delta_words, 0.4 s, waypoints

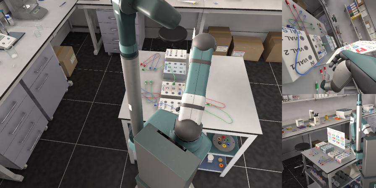R 271 1036 809, 34 93 17, -10 -15 98, 14, tips 17 26 106, 17 67 108, 6 44 74. Base. Camera 1173, -4 76 65, 100 5 0

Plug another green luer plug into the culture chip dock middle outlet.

R right 60 down 20 near 14 tipnear 1 cw 17 tipleft 9 close 4t500502501i501500500m500500501 B500500500
